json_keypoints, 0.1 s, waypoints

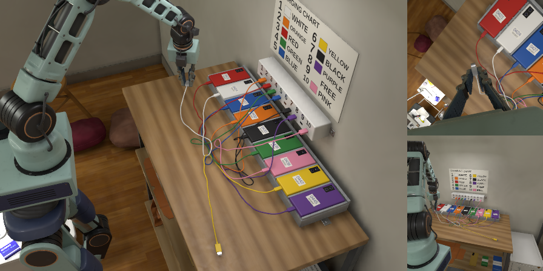R 513 317 134, 9 19 -98, 89 -45 -1, 15. Base. Camera 240 -873 1087, 19 68 -71, 96 -28 -1
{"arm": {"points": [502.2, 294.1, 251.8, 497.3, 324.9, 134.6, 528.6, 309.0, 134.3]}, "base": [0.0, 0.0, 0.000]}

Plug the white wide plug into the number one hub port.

{"arm": {"points": [545.0, 271.0, 279.5, 556.2, 297.0, 162.5, 570.7, 282.9, 162.4]}, "base": [-0.1, -0.4, 0.000]}
